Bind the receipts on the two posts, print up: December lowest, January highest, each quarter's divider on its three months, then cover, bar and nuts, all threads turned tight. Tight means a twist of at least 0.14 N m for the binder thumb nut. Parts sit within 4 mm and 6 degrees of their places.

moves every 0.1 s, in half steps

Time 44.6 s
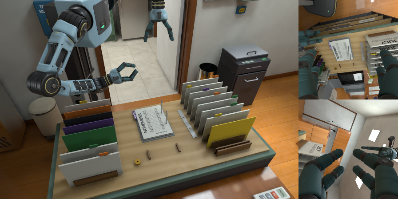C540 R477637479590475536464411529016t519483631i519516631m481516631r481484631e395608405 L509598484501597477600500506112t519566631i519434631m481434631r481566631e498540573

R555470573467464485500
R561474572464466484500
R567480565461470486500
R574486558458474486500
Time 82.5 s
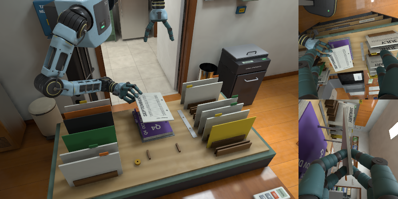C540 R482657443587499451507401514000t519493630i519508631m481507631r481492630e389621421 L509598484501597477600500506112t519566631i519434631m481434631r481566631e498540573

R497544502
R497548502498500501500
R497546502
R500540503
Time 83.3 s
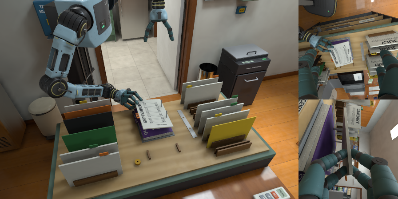C540 R482668443587499451507401515000t519493630i519508631m481507631r481492630e391625425 L509598484501597477600500506112t519566631i519434631m481434631r481566631e498540573

Rt500527483m500458460
hold
Rt500515493i500474484m500474484r500523486
Rt500501500i500501500m500501500r500501500
Rt500498500i500502500m500502500r500498500
R498496501t500496500i500504500m500504500r500496500
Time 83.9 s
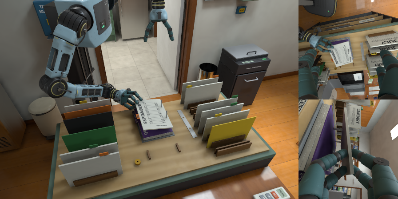C540 R482668443587499451507401515003t519491630i519512632m481510631r481490630e391625425 L509598484501597477600500506112t519566631i519434631m481434631r481566631e498540573

Rt500493500i500505499m500507499r500493500
Rt500492500i500506499r500493500
Rt500495501m500505500r500493501
Ri500502500
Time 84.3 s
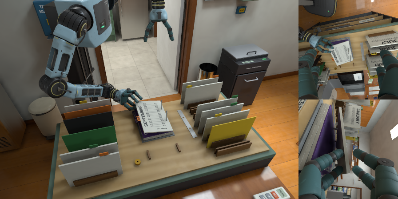C540 R482668443587499451507401515016t519484630i519516631m481516631r481482631e391625425 L509598484501597477600500506112t519566631i519434631m481434631r481566631e498540573

Rr500496500
Rt500502499i500495499m500496499r500504499
R498496501t500506497i500489496m500490496r500512496
Rt500509497i500486495m500486495r500517495
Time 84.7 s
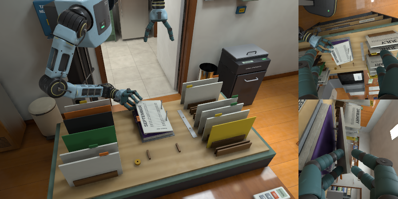C540 R482668443587499451507401515008t519487629i519511629m481511629r481485630e391624425 L509598484501597477600500506112t519566631i519434631m481434631r481566631e498540573

R487494507t500507498i500490496m500490496r500513496
R469496515t500503499i500496499m500496499r500506498
R448498520t500501500i500499500m500500501r500503499
R433498526t500499501i500501501m500502501r500501500
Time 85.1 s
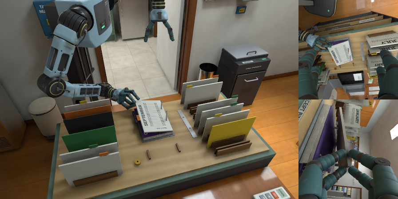C540 R477667445587499451507401515002t519490629i519508628m481507628r481490628e389624425 L509598484501597477600500506112t519566631i519434631m481434631r481566631e498540573

R434492528502496499500
R447478529502486499500t500494502i500508503m500509503r500493503
R457466529503472498500i500508502
R461452528502462496500r500495502
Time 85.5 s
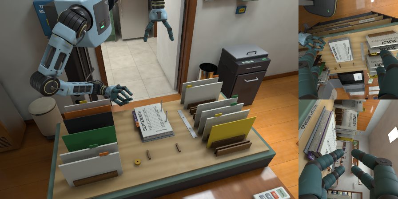C540 R468664450592500460506401514014t519484631i519514631m481514631r481485631e385619422 L509598485501597477600500506112t519566631i519434631m481434631r481566631e498540573

R461446528502456496500
R460442526502452496500
R459442525500450497500m500501500
R459440522499450498500
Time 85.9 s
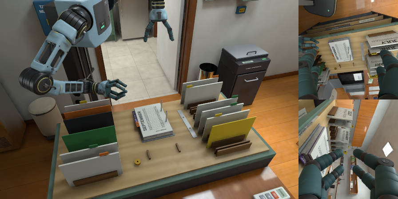C540 R462654454599499486501401513017t519483631i519517631m481516631r481484631e386608410 L509598484501597477600500506112t519566631i519434631m481434631r481566631e498540573

R457442519497452500500
R455442513496452501500
R453444507494452502500
R454446501492452503500
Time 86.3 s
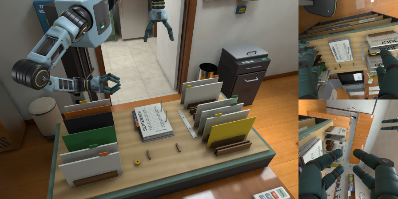C540 R454645457599501513499401515017t519483631i519517631m481517631r481484631e392593398 L509598484501597477600500506112t519566631i519434631m481434631r481566631e498540573

R452448495490452503500
R449450487486452505500
R446452477482454506500
R447456467480456507500
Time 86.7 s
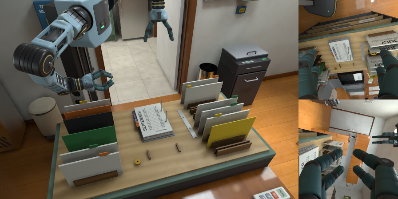C540 R446637454592507539497403523017t519483631i519517631m481517631r481484631e406574390 L509598484501597477600500506112t519566631i519434631m481434631r481566631e498540573

R445460458476458508500
R444464447474462509500
R442468436470464509500
R442472426465468510500
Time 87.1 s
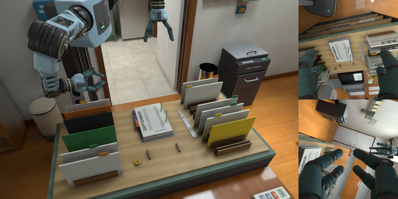C540 R436632446580519556497407536017t519483631i519517631m481517631r481484631e422558391 L509598484501597477600500506112t519566631i519434631m481434631r481566631e498540573

R442478416461472508500
R442482406459476508500
R444488398459478508500
R443490391456480507500e518462519
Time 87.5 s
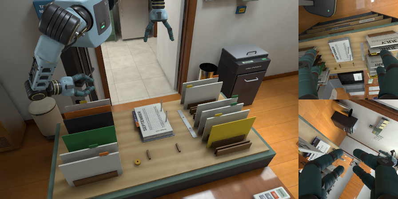C540 R428629432571535561495416554017t519483631i519517631m481517631r481484631e432548395 L509598484501597477600500506112t519566631i519434631m481434631r481566631e498540573

R444496385455482506500e498464514
R446498381452486505500
R448502377452488505500
R452504372452490505500
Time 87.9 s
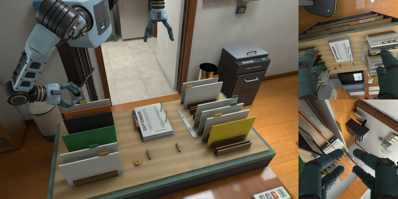C540 R418630410564554555491434575017t519483631i519517631m481517631r481484631e432544397 L509598484501597477600500506112t519566631i519434631m481434631r481566631e498540573

R455508370452490502500
R458512367453492500500
R462514365452492498500
R466518364453494497500
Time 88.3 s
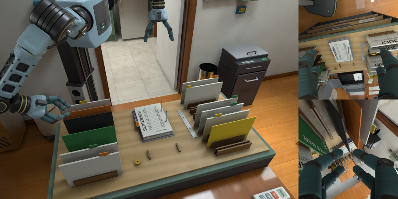C540 R412632387561567542487456589017t519483631i519517631m481517631r481484631e428545395 L509598484501597477600500506112t519566631i519434631m481434631r481566631e498540573

R472522365455494496500
R479526365456494494500
R487532366457494492500
R497538366459494490500
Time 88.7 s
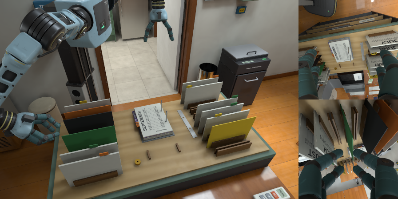C540 R409636367561573531482475595017t519483631i519517631m481517631r481484631e421551392 L509598484501597477600500506112t519566631i519434631m481434631r481566631e498540573

R511544371463492487500
R522550380469492485500
R530548402474492484500
R531542426481496487500
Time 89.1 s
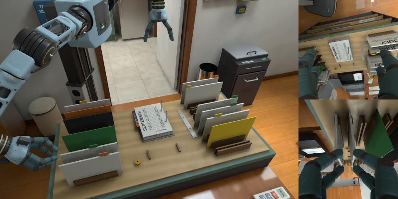C540 R412644347565572522475493597017t519483631i519517631m481517631r481484631e411563390 L509598484501597477600500506112t519566631i519434631m481434631r481566631e498540573

R523528454486498491500
R512514476
hold
R502500499
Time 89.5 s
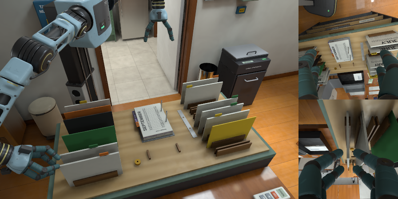C540 R415647341568571519474499597017t519483631i519517631m481517631r481484631e407569390 L509598484501597477600500506112t519566631i519434631m481434631r481566631e498540573

hold
hold
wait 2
R507508507
R519520509
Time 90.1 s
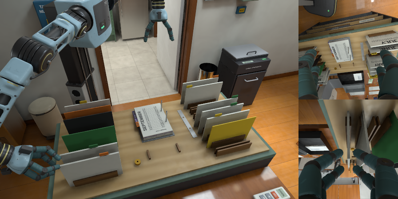C540 R415648341568571518475500597017t519483631i519517631m481517631r481484631e407569390 L509598484501597477600500506112t519566631i519434631m481434631r481566631e498540573

R528530512
R533534511
R530530511
R524524510
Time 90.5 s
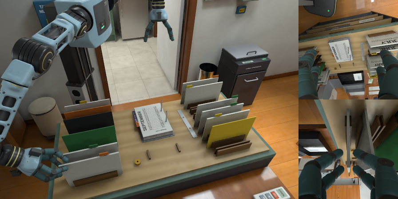C540 R420654342568571518474500597017t519483631i519517631m481517631r481484631e407570390 L509598484501597477600500506112t519566631i519434631m481434631r481566631e498540573

R515514507
hold
hold
Rt500505500i500496500m500494500r500505500
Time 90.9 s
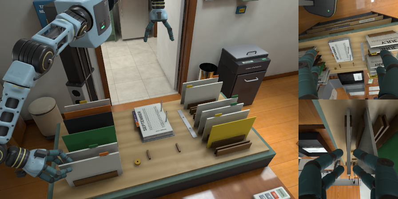C540 R422656343568571518474500597017t519483631i519517631m481517631r481484631e407570390 L509598484501597477600500506112t519566631i519434631m481434631r481566631e498540573

hold
Rt500505500i500496500r500505500
Rt500506500i500496500m500494500r500505500
Rt500505500i500496500m500494500r500505500
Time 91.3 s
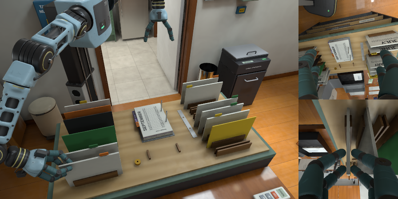C540 R422656343568571518475500597008t519488631i519513631m481511631r481489631e407570390 L509598484501597477600500506112t519566631i519434631m481434631r481566631e498540573

Rt500506500i500496500m500494500r500505500
Rt500500499i500496500m500499499r500500499
Rt500507497i500492497m500489495r500509496
Rt500519489i500474485m500471482r500527483
Rt500529481i500462470m500459467r500541468
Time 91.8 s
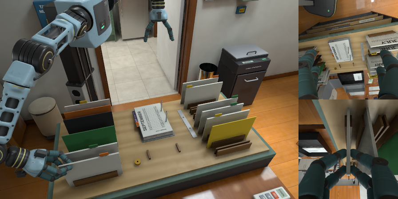C540 R422656343568571518474500597001t519492631i519509631m481509631r481492631e407570390 L509598484501597477600500506112t519566631i519434631m481434631r481566631e498540573

R498494504t500532477i500459464m500456460r500543462
R498478504t500530478m500456461r500542463
R498458504t500530479
R498428504
R502404506
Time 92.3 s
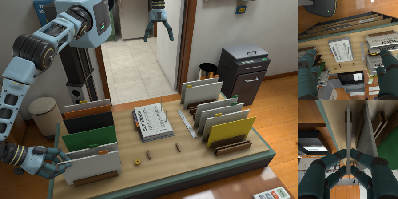C540 R422650343568571518475500597000t519493630i519508630m481508631r481493630e409566390 L509598484501597477600500506112t519566631i519434631m481434631r481566631e498540573

R521390509505500494500
R545388514509502486500
R570392519515504479500
R588400520518506477500
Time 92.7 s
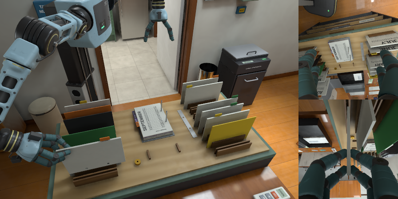C540 R427635344571568519475498597000t519493630i519508630m481508631r481493630e416554392 L509598484501597477600500506112t519566631i519434631m481434631r481566631e498540573

R604412521523508474500
R615424523527510473500
R623440527529512472500
R628454531530514473500
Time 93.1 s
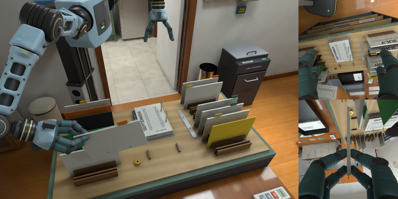C540 R444621347580555523480489597000t519493630i519508630m481508631r481493630e421545394 L509598484501597477600500506112t519566631i519434631m481434631r481566631e498540573

R631468538532516472500
R632480546533518474500
R630488557534520475500
R627496566534520478500
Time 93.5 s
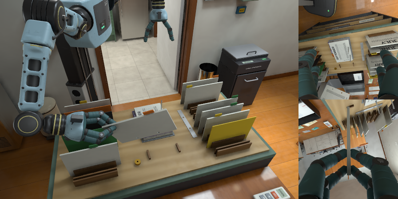C540 R469615354590537523487472595000t519493630i519508630m481508631r481493630e424541397 L509598484501597477600500506112t519566631i519434631m481434631r481566631e498540573

R619504577535520480500
R614508586535522480500
R606512596536524481500
R599514603537524483500e498504497
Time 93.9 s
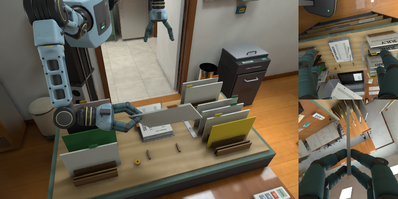C540 R489616367596523517495455589000t519494630i519508630m481508631r481493630e425539398 L509598484501597477600500506112t519566631i519434631m481434631r481566631e498540573

R589518613538524485500e494514492
R579522620537526486500e489526485
R568526629537526486500e479544478
R557526634537528486500e472564471
